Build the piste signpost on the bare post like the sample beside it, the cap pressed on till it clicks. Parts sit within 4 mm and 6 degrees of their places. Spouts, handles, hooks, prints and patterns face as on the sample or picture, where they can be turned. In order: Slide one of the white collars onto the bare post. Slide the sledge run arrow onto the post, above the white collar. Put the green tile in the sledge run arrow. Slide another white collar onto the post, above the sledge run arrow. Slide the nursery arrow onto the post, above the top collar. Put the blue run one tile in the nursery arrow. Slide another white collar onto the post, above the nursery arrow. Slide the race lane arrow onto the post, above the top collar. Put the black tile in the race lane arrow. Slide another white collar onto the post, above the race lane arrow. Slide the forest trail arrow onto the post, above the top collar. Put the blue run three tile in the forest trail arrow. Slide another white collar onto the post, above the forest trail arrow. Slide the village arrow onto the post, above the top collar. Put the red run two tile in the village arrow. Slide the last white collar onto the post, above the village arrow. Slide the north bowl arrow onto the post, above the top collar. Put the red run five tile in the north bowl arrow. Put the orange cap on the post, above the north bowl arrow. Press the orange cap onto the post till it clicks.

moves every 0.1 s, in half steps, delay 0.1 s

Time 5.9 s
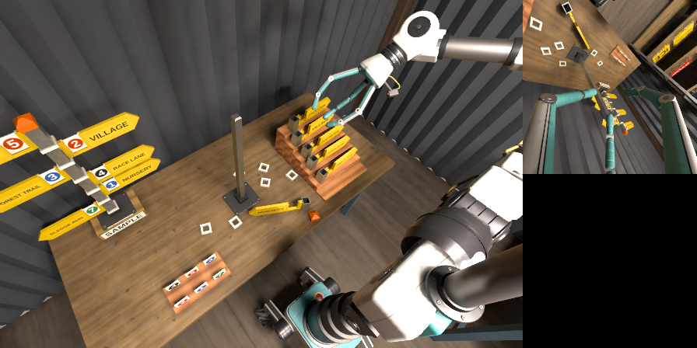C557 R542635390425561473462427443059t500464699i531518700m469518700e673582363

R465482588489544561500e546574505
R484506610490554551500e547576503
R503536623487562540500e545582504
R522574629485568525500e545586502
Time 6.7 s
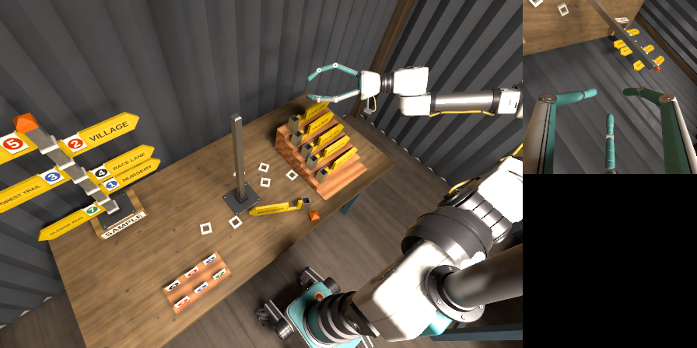C557 R545654428408533522463409480059t500464699i531518700m469518700e686606364

R563696505459542460500e525592501
R548646491465532463500e518582501
R532594488471522469500e507566504
R520558487477518473500e502556507
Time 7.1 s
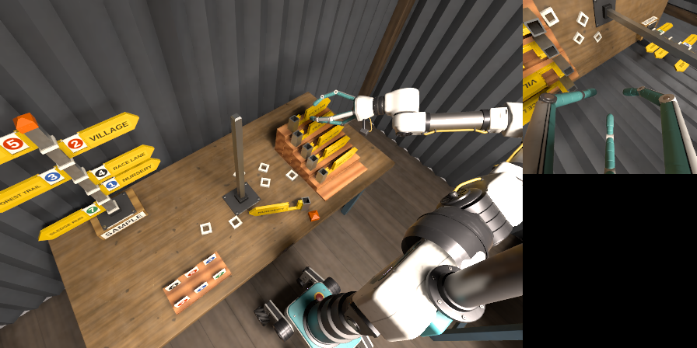C557 R554682430422554531445417506059t500464699i531518700m469518700e689620365

R512540487480512476500e499550510
R504530478480508476500e491548516
R498526470480504476500e486542521
R494524461480498474500e480540526
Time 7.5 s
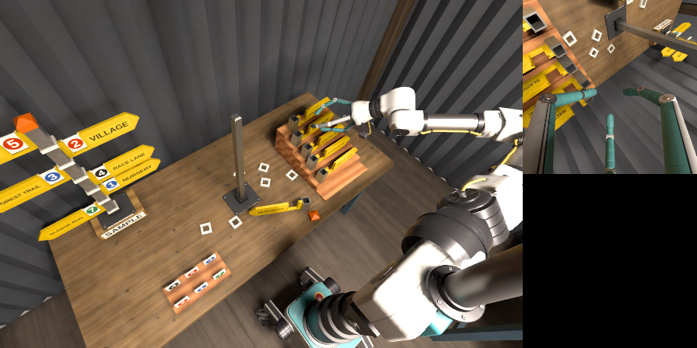C557 R557689427431567528436426519059t500464699i531518700m469518700e688628367

R492520456483494472500e480536528
R493514450483490472500e475530530
R493510444485488471500
R496506441485486471500e470520533
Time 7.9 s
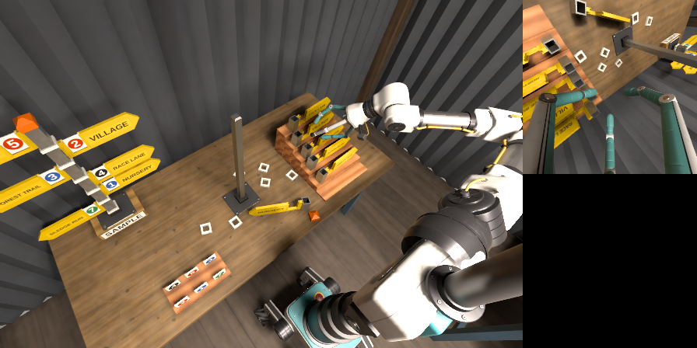C557 R556693420440578519425438522059t500464699i531518700m469518700e684634372

R498502439488484470500e467508534
R502496442488482468500e465500536
R506492443490480468500e466492534
R511488445493478467500e464488533
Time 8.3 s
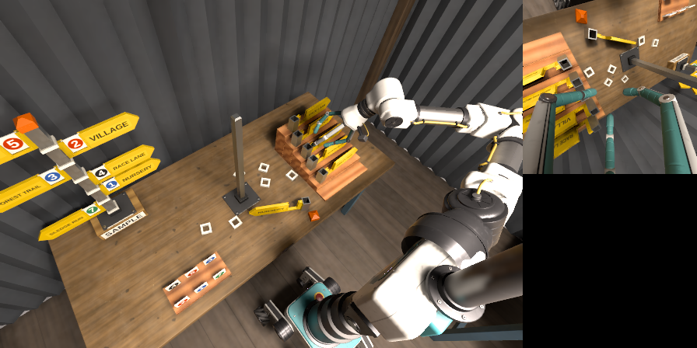C557 R557694410453588508414452518059t500464699i531518700m469518700e678635377

R517486449495478467500e469486529
R520482452497478468500e470484527
R523480456498478468500e470484525
R524478459498480470500e471478523
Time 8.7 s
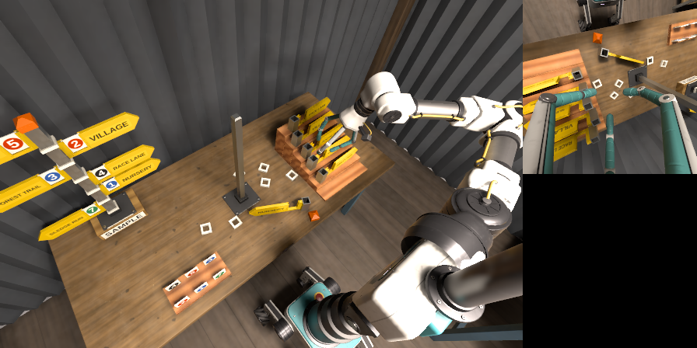C557 R561692403468595502406468509059t500464699i531518700m469518700e673633382

R527476464500480471500e474476520
R527476470499482473500e479476517
R530474475501484473500e479476515
R529476477501486475500e482478512
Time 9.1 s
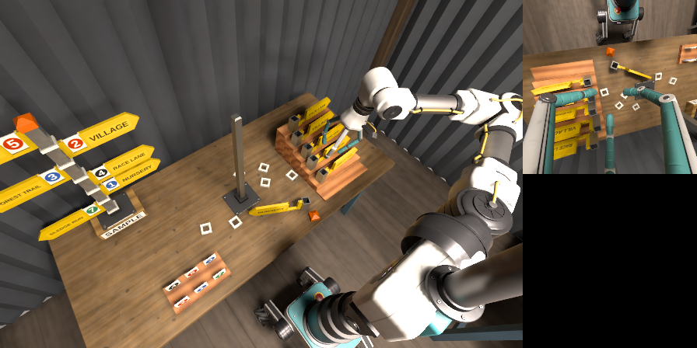C557 R566689398482598499402482499059t500464699i531518700m469518700e669629385

R526476480502486478500e485478510
R523478484502488480500e489482509
R521480485503490482500e490484507
R517482490502492484500e492488506
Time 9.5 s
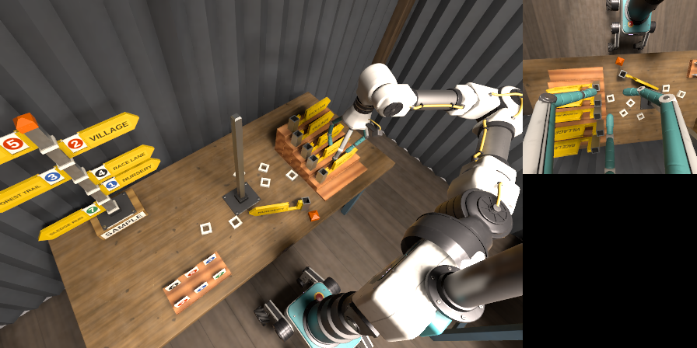C557 R571686395494600499401494492059t500464699i531518700m469518700e666626387

R515484492501494488500
R512486493501496490500
hold
R504494495501498496500
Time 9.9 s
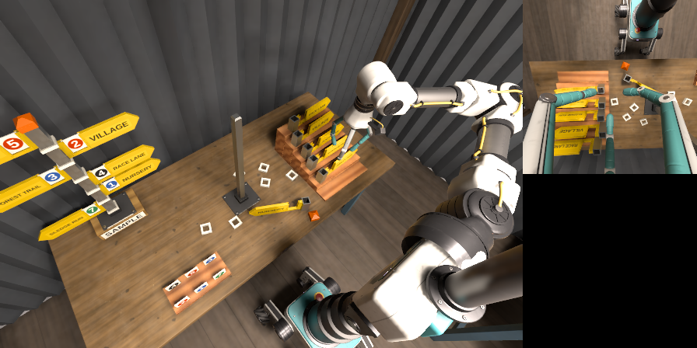C557 R574684395500600500401500489059t500464699i531518700m469518700e664624388

R501496496
hold
hold
hold
B505507500
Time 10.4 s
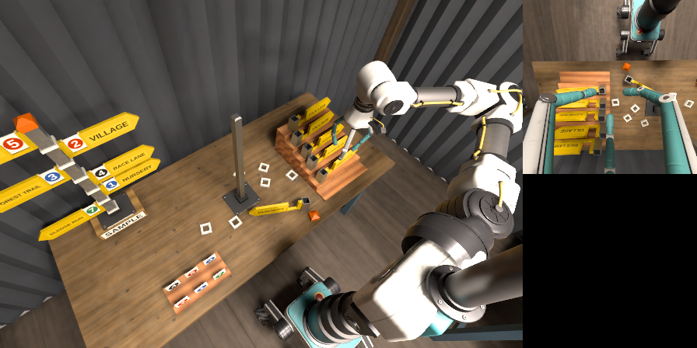C557 R574684395500600500401500489059t500464699i531518700m469518700e664624388

B513517500
B519525500
B518524500
B511515500
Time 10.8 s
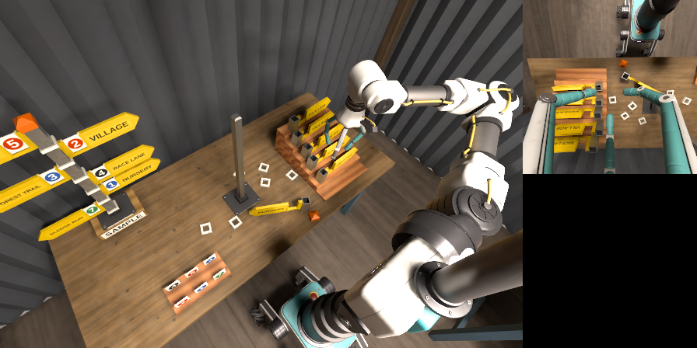C557 R564684395500600500401500489059t500464699i531518700m469518700e653624389

hold
hold
hold
hold
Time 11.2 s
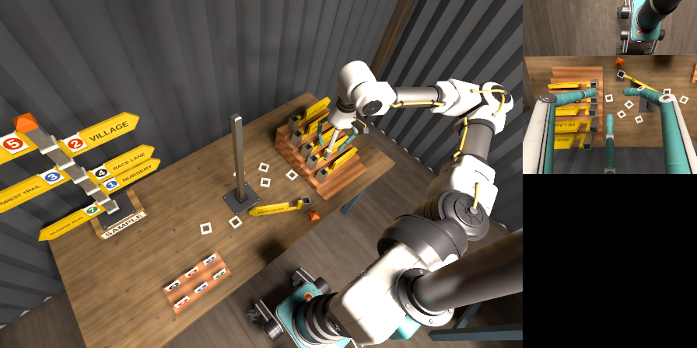C557 R563684395500600500401500489059t500464699i531518700m469518700e654625388

hold
hold
R493486494 B500500500
R494482498
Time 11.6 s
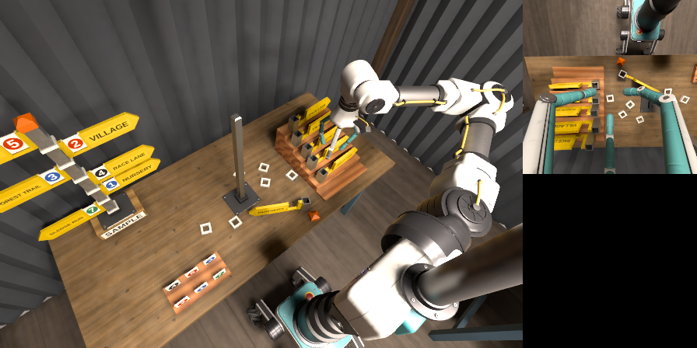C557 R563684395500600500401500489059t500464699i531518700m469518700e653624389

R490492507500502500500
R484514514500504500500
R473548522500508500500
R465578528500510500500
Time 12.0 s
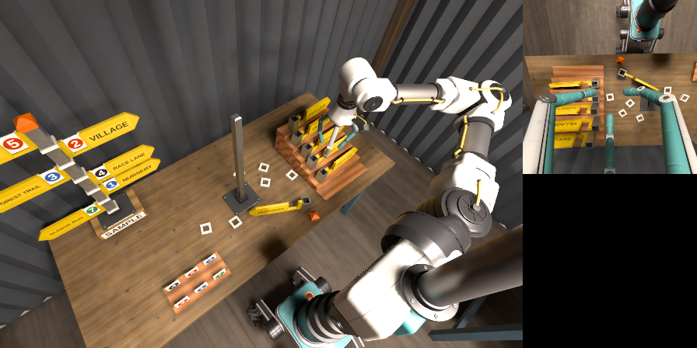C557 R561685397500600500400500490059t500464699i531518700m469518700e651625390

R459604534500514500500
R457618536500516500500
R457626536502518501500e464540519
R457630536502518501500
